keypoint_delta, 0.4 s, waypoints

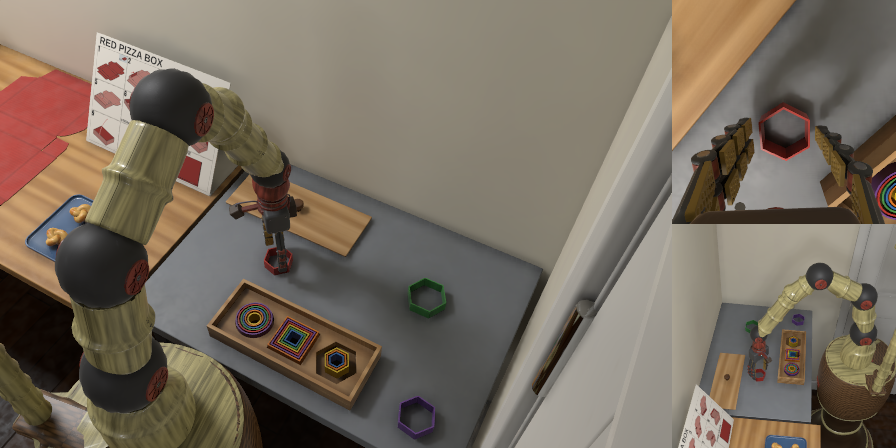R -129 1205 889, 0 100 -1, 28 -1 -96, 72. Base. Camera 1253, 0 78 63, 100 0 0

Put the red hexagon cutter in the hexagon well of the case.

R499509499506499483496500518 B500500500
